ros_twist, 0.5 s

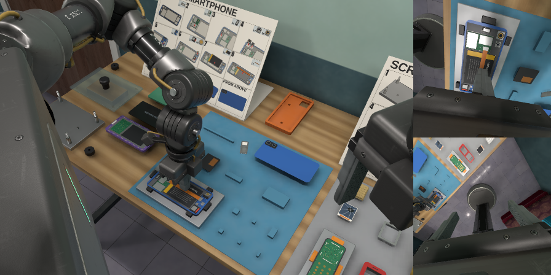R 375 -95 482, 0 0 -100, 0 -100 0, 110. L 342 352 36, 0 0 -100, 88 47 0, 0. Base. Camera 162 -170 787, 29 62 -73, 90 -43 -1

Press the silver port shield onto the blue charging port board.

right_twist: {linear: {x: 0.000, y: 0.000, z: 0.000}, angular: {x: 0.00, y: 0.00, z: 0.00}}
right_gripper: {position: 0.110}
left_twist: {linear: {x: 0.183, y: 0.061, z: 0.013}, angular: {x: 0.00, y: 0.00, z: -0.97}}
left_gripper: {position: 0.028}
cmd_vel: {linear: {x: 0.000, y: 0.000}, angular: {z: 0.000}}
